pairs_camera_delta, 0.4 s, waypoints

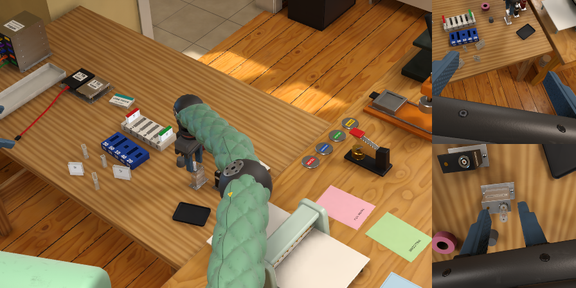R -64 57 2146, 5 73 68, -55 59 -59, 36. L -518 -43 1754, 70 18 69, 39 72 -58, 110. Camera 1571, -5 -73 -68

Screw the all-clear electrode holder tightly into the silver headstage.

R: position x=-2 y=-32 z=-34 rotation rx=+2.3 ry=+0.2 rz=-0.2 grip=+10 | L: position x=+0 y=+0 z=+1 rotation rx=+0.0 ry=-0.1 rz=+0.0
